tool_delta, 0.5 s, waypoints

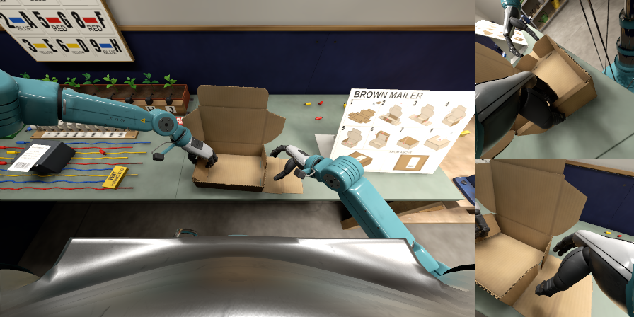R 135 492 288, -51 86 5, 1 -5 100, 80, tips 15 -1 125, 21 94 126, 4 94 125. L -134 524 310, -13 99 1, -99 -13 2, 24, tips 13 -27 124, 19 -63 124, 4 -67 124. Base. Head 0 57. Camera 566, 0 84 54, 100 0 0

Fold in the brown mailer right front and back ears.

R523502486495557496499t500501500i500499500m500500500 L500500507499501500485t506463484i501521491m500512496 B500500500
